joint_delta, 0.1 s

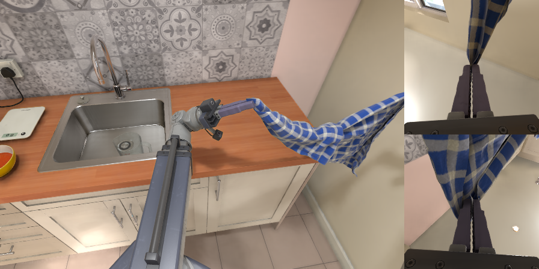R joints 13 186 189 121 -109 -75, 774 -140 1262, -13 87 48, -98 -18 7, 3. L joints 33 7 7 126 -107 -78, 440 207 1282, 18 -80 57, 98 22 -1, 2. Torso joints 658. Camera 25 48 1611, 56 41 -72, 59 -81 0

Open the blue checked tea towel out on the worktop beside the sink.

R508492492466515447497 L492501501509500600498
